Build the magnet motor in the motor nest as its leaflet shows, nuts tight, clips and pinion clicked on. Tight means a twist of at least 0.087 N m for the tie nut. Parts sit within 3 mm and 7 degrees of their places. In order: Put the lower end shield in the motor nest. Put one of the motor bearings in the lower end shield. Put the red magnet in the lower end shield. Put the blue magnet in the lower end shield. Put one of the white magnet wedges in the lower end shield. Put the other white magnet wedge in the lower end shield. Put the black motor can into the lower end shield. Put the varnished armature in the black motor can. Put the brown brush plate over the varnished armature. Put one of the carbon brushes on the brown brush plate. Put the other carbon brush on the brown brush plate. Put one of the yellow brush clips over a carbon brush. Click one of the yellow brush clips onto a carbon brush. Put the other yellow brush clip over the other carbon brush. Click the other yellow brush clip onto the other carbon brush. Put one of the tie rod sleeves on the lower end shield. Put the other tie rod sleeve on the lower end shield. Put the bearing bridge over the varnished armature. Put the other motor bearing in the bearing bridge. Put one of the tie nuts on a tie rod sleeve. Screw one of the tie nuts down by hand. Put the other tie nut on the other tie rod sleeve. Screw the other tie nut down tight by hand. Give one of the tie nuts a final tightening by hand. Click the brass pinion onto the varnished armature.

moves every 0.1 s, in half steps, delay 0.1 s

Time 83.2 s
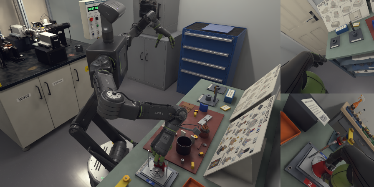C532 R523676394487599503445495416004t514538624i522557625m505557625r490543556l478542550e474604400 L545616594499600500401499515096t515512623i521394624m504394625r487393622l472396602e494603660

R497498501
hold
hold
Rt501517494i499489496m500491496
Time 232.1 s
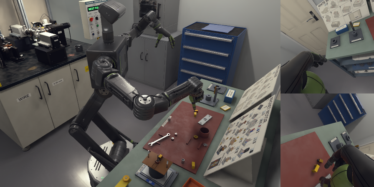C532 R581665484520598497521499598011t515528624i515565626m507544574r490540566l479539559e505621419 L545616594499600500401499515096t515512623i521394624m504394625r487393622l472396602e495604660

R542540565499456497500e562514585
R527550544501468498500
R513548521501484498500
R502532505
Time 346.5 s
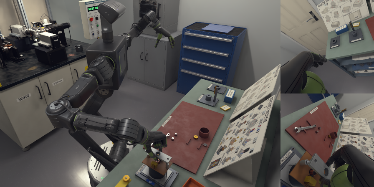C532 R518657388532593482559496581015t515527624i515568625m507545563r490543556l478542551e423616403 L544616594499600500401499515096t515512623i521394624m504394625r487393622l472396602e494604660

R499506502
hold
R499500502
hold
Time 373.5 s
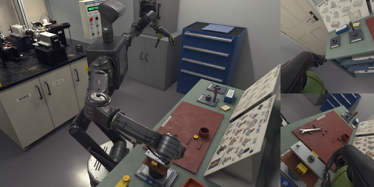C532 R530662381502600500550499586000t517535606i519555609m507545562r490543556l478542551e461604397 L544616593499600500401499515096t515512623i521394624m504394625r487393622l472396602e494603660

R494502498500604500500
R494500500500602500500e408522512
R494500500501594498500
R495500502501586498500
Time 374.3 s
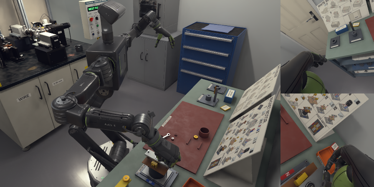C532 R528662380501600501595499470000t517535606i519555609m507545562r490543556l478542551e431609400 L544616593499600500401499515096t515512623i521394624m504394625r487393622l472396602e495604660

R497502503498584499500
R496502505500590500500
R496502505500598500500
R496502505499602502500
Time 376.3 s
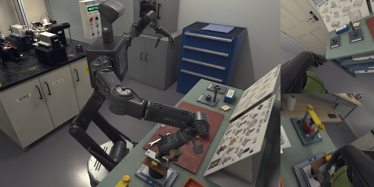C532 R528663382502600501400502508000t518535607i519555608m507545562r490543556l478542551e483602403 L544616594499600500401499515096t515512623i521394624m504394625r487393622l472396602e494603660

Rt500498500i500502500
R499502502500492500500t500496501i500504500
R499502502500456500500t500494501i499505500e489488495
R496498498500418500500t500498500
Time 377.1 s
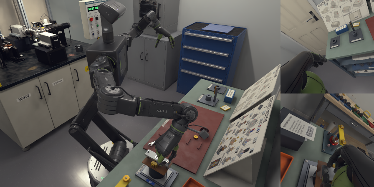C532 R527663382502600502425503434007t518532607i518563608m507544566r490542558l478541553e474599400 L544616594499600500401499515096t515512623i521394624m504394625r487393622l472396602e495604660

R499498497500396500500i500499500m499500506l501498504
R499498497501398498500m500499505
R498498499501398498500m500500502r500500502l501499503
R498498499500396500500m500500502l500500502
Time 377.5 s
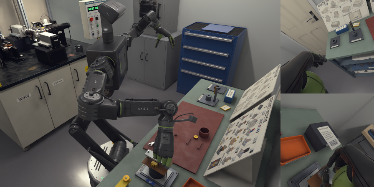C532 R527663381502600502492502400006t518531607i518562608m506543573r490540565l479539558e456603397 L545616594499600500401499515096t515512623i521394624m504394625r487393622l472396602e495604660

R501498498500396500500r500500501
R501498498501398498500
R501498498501404498500e433526515
R501500498501412498500
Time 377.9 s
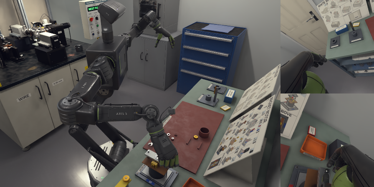C532 R528662381501600502563501423006t518532607i518562608m506543574r490540566l478539560e437609398 L544616594499600500401499515096t515512623i521394624m504394625r487393622l472396602e495604660

R503500499501416498500
R503498499501418498500
R503498499501420498500
R502498501503422499500
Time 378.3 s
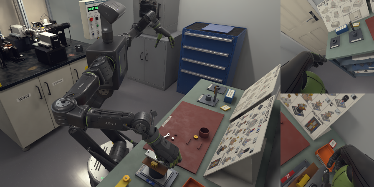C532 R528662381501600501597499474006t518532607i518562608m506543574r490540566l478539560e430611400 L544616594499600500401499515096t515512623i521394624m504394625r487393622l472396602e495604660

R502498501503420499500
R502498501500416500500
R503496503498412499500
R503496503501406498500
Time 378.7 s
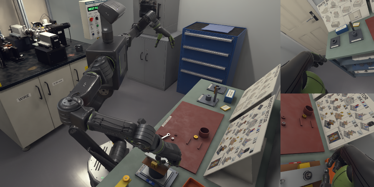C532 R529662380501600501594499533006t518532607i518562608m506543574r490540566l478539560e437609398 L544616593499600500401499515096t515512623i521394624m504394625r487393622l472396602e495604660

R500498504500400500500
R502498505500410500500
R502496505500448500500
R499496502500482500500
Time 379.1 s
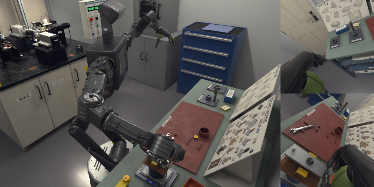C532 R530662381502600501555498584006t518532607i518562608m506543574r490540566l478539560e455604397 L545616593499600500401499515096t515512623i521394624m504394625r487393622l472396602e495604660

hold
hold
hold
R499500502500508500500
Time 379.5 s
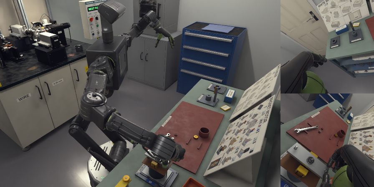C532 R529662381502600501552498586006t518532607i518562608m506543574r490540566l478539560e458604397 L544616593499600500401499515096t515512623i521394624m504394625r487393622l472396602e495604660

R499500502498516499500t500505500i501494500
R499498502498512499500
Ri501494499
Rt500498499i501494499
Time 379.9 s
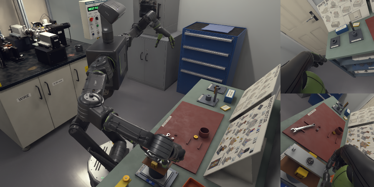C532 R529662381502600500558499581001t518535607i519557609m506544574r490540566l478539560e455604397 L544616593499600500401499515096t515512623i521394624m504394625r487393622l472396602e495604660

Ri500499499
R499498502t500501498i500498498m500500499
R498498499500508500500t500503498i500497497m500500497r500500498l501500498
R496498498500542500500t500504499r500500497l501500497
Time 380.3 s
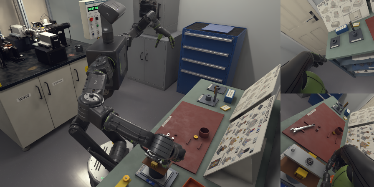C532 R530662381502600500558499581000t518534606i519555607m506544574r490540566l478539560e455604397 L545616594499600500401499515096t515512623i521394624m504394625r487393622l472396602e495604660

R496498498500580500500i501496498m500500497
R494498500500594500500i501495498m500500497r500500497l500500497
R494500500501594498500t501504498i501494497m500500497r500500497e418528514
R496500500501588498500t501505498i501493497m500500497l500500498
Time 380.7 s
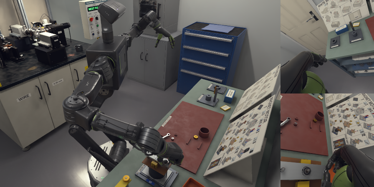C532 R529662380501600500592499538000t517535606i519556608m506544570r490540562l479539556e442607398 L544616594499600500401499515096t515512623i521394624m504394625r487393622l472396602e495604660

R496500500500584500500t501506497i501492496m500500497r500500497l501501498
R495500502500580500500m500500497l501501498
R495500502500578500500m500500497r500501497l500501498e477504508
R495500502500578500500m500500497l500501498
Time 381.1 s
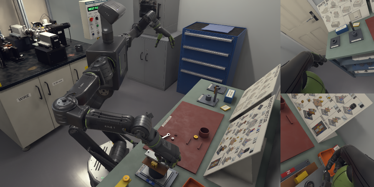C532 R528662380502600501598498478000t517535606i519555608m506544566r490540559l479540553e431610400 L544616593499600500401499515096t515512623i521394624m504394625r487393622l472396602e495604660

R497500503500582500500
R496500505499586502500m500501498r499501499l500501499
R496500505499592502500
R496500505499598502500
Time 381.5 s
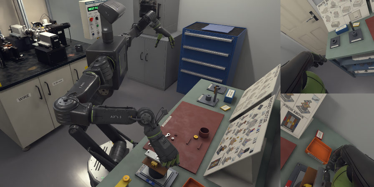C532 R528662380502600502567500426000t517535606i519555608m506544563r490541557l479541551e433609399 L544616593499600500401499515096t515512623i521394624m504394625r487393622l472396602e495604660

R496500505499600502500r500501499
R498500506499602502500
R498500506499604502500e598478498
R498500506499604502500
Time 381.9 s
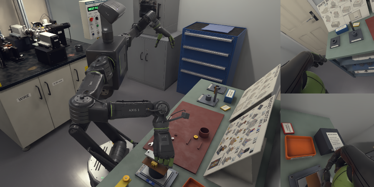C532 R527663381503600502500502400000t517535606i519555608m506545562r490542556l478542551e448606397 L544616594499600500401499515096t515512623i521394624m504394625r487393622l472396602e495604660

R500502506499602502500e598478510
R500502506501602503500
R500500504501604503500
R502502505501604503500
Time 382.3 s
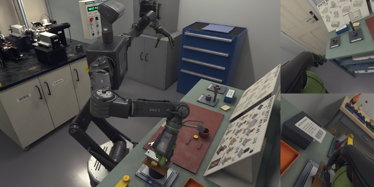C532 R527663382503600502431503428000t518535606i519555608m506545562r490542556l478542551e467602398 L544616594499600500401499515096t515512623i521394624m504394625r487393622l472396602e495604660

R502502505501602503500
R502502505502602501500e561496521
R503502503500586500500e549488518
R501502503500548500500
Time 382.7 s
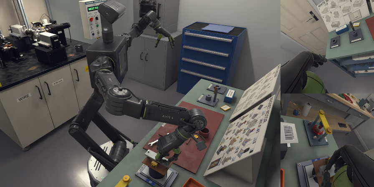C532 R528663382503600501400503494000t518535606i519555608m506545562r490542556l478542551e481602402 L544616594499600500401499515096t515512623i521394624m504394625r487393622l472396602e495604660

hold
R499502502502502501500
hold
hold
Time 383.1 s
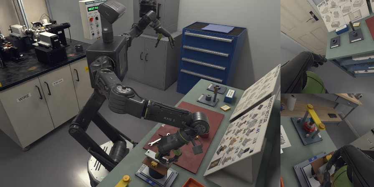C532 R528663382503600501400503508000t518535606i519555608m506545562r490542556l478542551e483601403 L544616594499600500401499515096t515512623i521394624m504394625r487393622l472396602e495604660

Rt500503499i501495498
R501502503t500501500i500499500
Rt500498500i500502500
R501502503500492500500t500496501i499504500
R499500502500456500500t500495502i499504500
R496498498500420500500t500499500
R494496498500402500500i500501500
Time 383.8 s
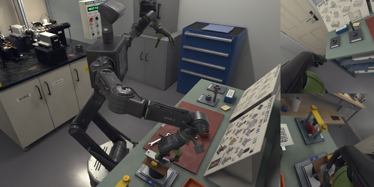C532 R528664382503600501400503494005t518531607i518559608m506545562r490542556l478542551e482601403 L545616593499600500401499515096t515512623i521394624m504394625r487393622l472396602e495604660

R494496500500398500500t500501499e442492482
R494496498500398500500i500502500m500499505r500500503l500499501
R496498498499398502500m500499506r500499504l501498505
R498498499500398500500m500501507r500498507l500499504
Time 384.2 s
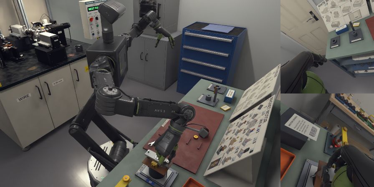C532 R527663382503600502431503428005t518532606i518560608m506544563r490542557l478541551e470600399 L544616594499600500401499515096t515512623i521394624m504394625r487393622l472396602e495604660

R499498497500398500500m500500506l500499503
R499498497498400499500m500500505r500499504l500500502
R498498499498398499500m500499504
R500498500501398498500r500500502l500500502
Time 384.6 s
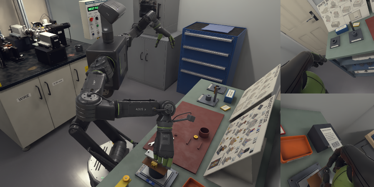C532 R527663381502600502500502400006t518532606i518562608m506544572r490540564l478540556e451604397 L544616594499600500401499515096t515512623i521394624m504394625r487393622l472396602e495604660

R501498498500400500500e413534516
R501498498500402500500l500500502
R503500499503406499500
R501500498503412499500e469496507
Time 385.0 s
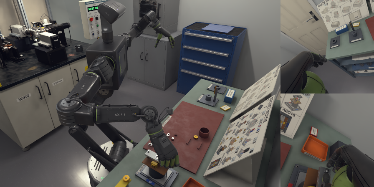C532 R528663381501600501568500427006t518532606i518562608m506543574r490540566l478540558e434611399 L544616594499600500401499515096t515512623i521394624m504394625r487393622l472396602e495604660

R501498498501418498500l501499501
R502498501501422498500
R504496502501422498500
R502496501500420500500
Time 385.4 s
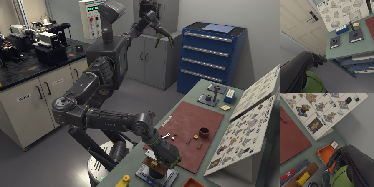C532 R528663381501600501598499480006t518532606i518562608m506543574r490540566l479539560e430610400 L544616594499600500401499515096t515512623i521394624m504394625r487393622l472396602e495604660

R502498501500416500500
R504498502500412500500
R503498503500406500500
R500498504500400500500
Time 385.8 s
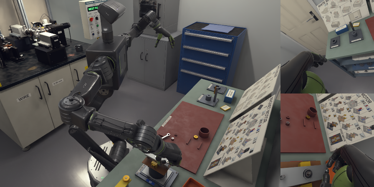C532 R529663380501600500592499540006t518532606i518562608m506543574r490540566l479539560e440608398 L544616593499600500401499515096t515512623i521394624m504394625r487393622l472396602e495604660

R502498505501418498500
R502496505501456498500e549488503
hold
hold
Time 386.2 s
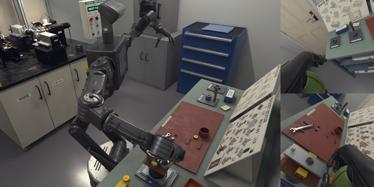C532 R530663381503600501557498582006t518532606i518562608m506543574r490540566l479539560e456604397 L545616593499600500401499515096t515512623i521394624m504394625r487393622l472396602e495604660

R496500500
R496500500499500502500
R497498501499496502500
R498496499499494502500
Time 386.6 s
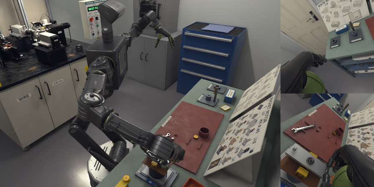C532 R529663381502600501556498583006t518532606i518562608m506543574r490540566l479539560e456604397 L544616594499600500401499515096t515512623i521394624m504394625r487393622l472396602e495604660

hold
hold
hold
Rt500505501i500495500
hold
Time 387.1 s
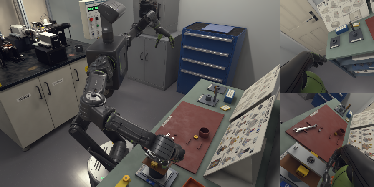C532 R529663381501600500554499584006t518532606i518562608m506543574r490540566l479539560e457604397 L544616593499600500401499515096t515512623i521394624m504394625r487393622l472396602e495604660

Rt500504500i501495500
Ri501495500
Rt500498499i500498499
Rt500501498i500496497m500500498r500501498l500500498
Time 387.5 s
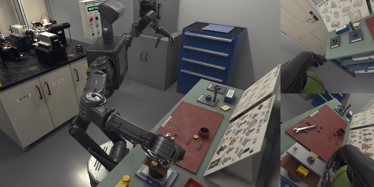C532 R529662381501600500554499584000t517536607i519557609m506543574r490540566l479539560e457604397 L544616594499600500401499515096t515512623i521394624m504394625r487393622l472396602e495604660

R497500501498518499500m500500497r500500497l500500497
R496500498498558499500t500504498i501495497m500500497r500500497
R494498498500588500500i501495498m500500497r500500497l501501497
R494498498500596500500t501505498i501494497m500500497r500500497
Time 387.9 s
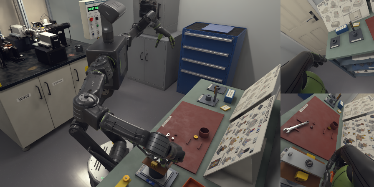C532 R529663381501600500575500566000t517535605i519556608m507544571r490540563l479539557e451605397 L545616594499600500401499515096t515512623i521394624m504394625r487393622l472396602e495604660

R494498498501594498500t501506498i501493497m500500497r500500497l501501498e420528514
R494500498499588497500m500500497r500500497l500500498
R496500500499584497500m500500497l500500498
R496500500500582500500m500500497r500501498l500500498
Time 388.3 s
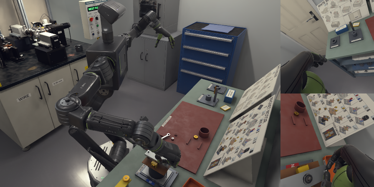C532 R528662380501600500600499505000t517536606i518556608m507544567r490540559l479540554e434610399 L544616594499600500401499515096t515512623i521394624m504394625r487393622l472396602e495604660

R496500500500580500500m500500497r500501498l500501498
R496500500500580500500e494506504
R496500500500582500500
R496500500498586499500m500501499r499501499l500501499
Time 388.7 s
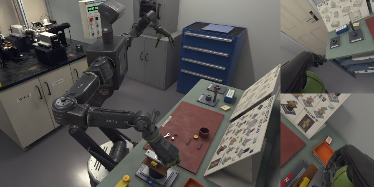C532 R528662380501600502586500449000t517536606i518556608m507544564r490541557l478541552e430610400 L544616594499600500401499515096t515512623i521394624m504394625r487393622l472396602e495604660

R495502502497592501500
R495502502499598502500
R495502502500602500500r500502499
R495502502500604500500
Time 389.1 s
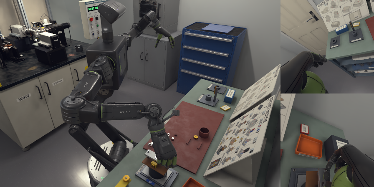C532 R527663381502600501533501406000t518536606i518556608m507545563r490542556l478542551e440607398 L544616594499600500401499515096t515512623i521394624m504394625r487393622l472396602e495604660

R497502503500604500500
R497502503501604503500
R496502505501604503500e593482511
R498502506502604501500
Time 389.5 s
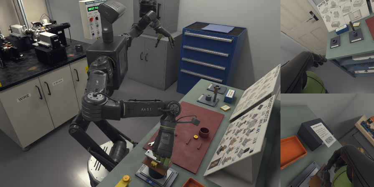C532 R527663381502600501459502409000t518535606i519556608m507545563r490543556l478542551e459604397 L544616594499600500401499515096t515512623i521394624m504394625r487393622l472396602e495604660

R498502504500604500500
R500502504500604500500
R500502504502604501500e563502520
R500502504502604501500
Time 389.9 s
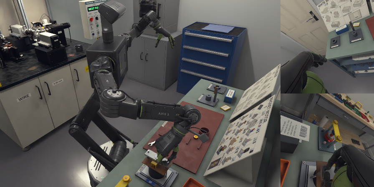C532 R527663382502600500407502464000t518535606i519556608m507545563r490543556l478542551e475603400 L545616594499600500401499515096t515512623i521394624m504394625r487393622l472396602e495604660

R501502503500578500500
R499502502501536498500
hold
hold
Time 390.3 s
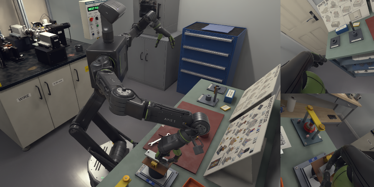C532 R528663382502600500400502508000t518535606i519556608m507545563r490543556l478542551e483603403 L545616594499600500401499515096t515512623i521394624m504394625r487393622l472396602e495604660

hold
R498502504t500503499i501497499e504490502
R498504504t500499500i500501500
Rt500498500i500503500
